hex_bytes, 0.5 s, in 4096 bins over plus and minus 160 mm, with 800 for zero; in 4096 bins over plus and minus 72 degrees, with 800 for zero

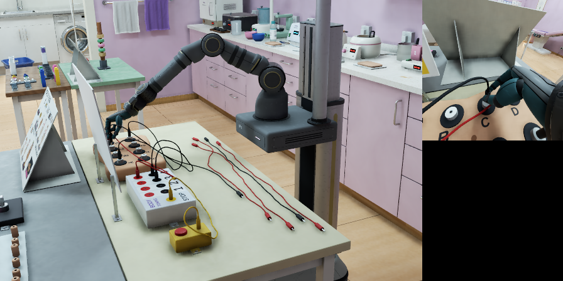R -406 592 1737, -18 79 -59, -95 1 31, 2, tips 12 28 104, 13 48 106, 6 37 55. Base. Camera 1456, -1 34 94, 100 4 0

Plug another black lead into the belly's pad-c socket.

7D77FE834800800800FE9800800800800800800800800800800800800
